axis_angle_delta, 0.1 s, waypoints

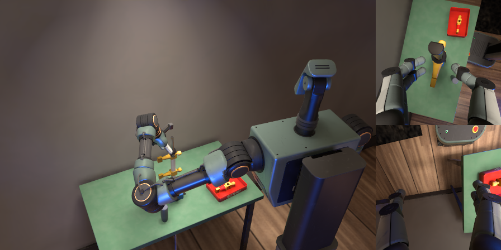R 401 -201 154, 0 0 -100, 0 100 0, 126, tips 0 -75 146, 12 74 147, -12 74 147. L 466 361 340, 18 -39 -91, -95 -29 -6, 50, tips 0 34 145, 12 -33 147, -12 -32 146. Base. Camera -681 652 1422, 74 -25 -62, -32 -95 0

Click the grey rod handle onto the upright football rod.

right position: 0.0 0.0 0.0; rotation: 0.42 -0.91 -0.04 0.1
left position: 0.6 1.6 0.6; rotation: 0.84 0.50 -0.22 0.5; gripper: 6.4; thumb: 0.0 0.6 0.0; index: 0.0 -0.7 0.0; middle: 0.0 -0.8 0.0
base: 0.0 0.0 0.0
